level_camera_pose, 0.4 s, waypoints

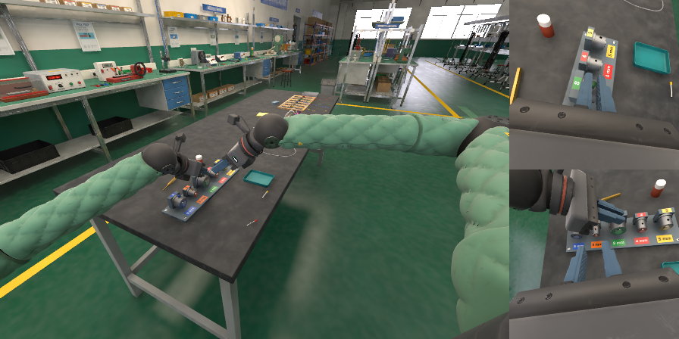R -109 334 550, -73 64 24, 31 0 95, 25. L -190 408 643, 31 62 72, 92 0 -40, 8. Camera 493, 0 53 85, 100 0 0
R473583387427564524531500595025 L453602411531562572592500460008

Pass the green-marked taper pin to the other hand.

R473584388 L452602411531562572592500460023
